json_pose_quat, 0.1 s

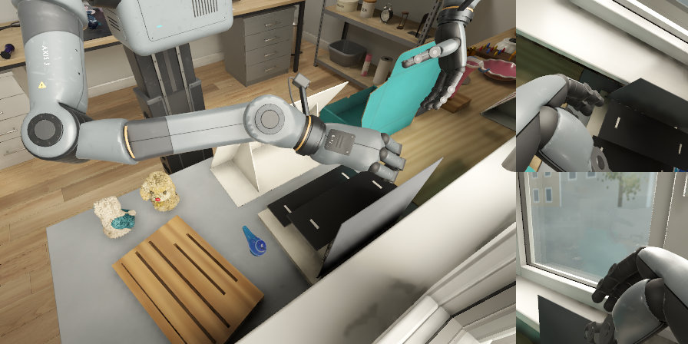R 638 54 326, 22 67 -71, 92 11 38, 24, tips 17 27 124, 25 67 125, 6 67 124, -14 67 121. L 582 309 354, -21 -80 -56, -69 -29 67, 96, tips 17 13 122, 29 -106 123, 6 -107 125, -18 -107 121. Base. Camera 755 -336 665, -51 45 -73, 66 75 0
{"right": {"position": [0.638, 0.054, 0.326], "rotation": [0.128, -0.564, -0.733, -0.359], "gripper": 0.024, "thumb": [0.017, 0.027, 0.124], "index": [0.025, 0.067, 0.125], "middle": [0.006, 0.067, 0.124], "ring": [-0.014, 0.067, 0.121]}, "left": {"position": [0.582, 0.309, 0.354], "rotation": [0.462, 0.797, -0.378, 0.089], "gripper": 0.096, "thumb": [0.017, 0.013, 0.122], "index": [0.029, -0.106, 0.123], "middle": [0.006, -0.107, 0.125], "ring": [-0.018, -0.107, 0.121]}, "base": [0.000, 0.000, 0.000]}

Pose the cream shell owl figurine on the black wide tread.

{"right": {"position": [0.607, 0.023, 0.320], "rotation": [0.100, -0.509, -0.784, -0.341], "thumb": [0.017, 0.026, 0.124], "index": [0.026, 0.067, 0.125], "ring": [-0.015, 0.067, 0.121]}, "left": {"position": [0.582, 0.310, 0.354], "rotation": [0.462, 0.798, -0.378, 0.089], "index": [0.029, -0.107, 0.124]}}
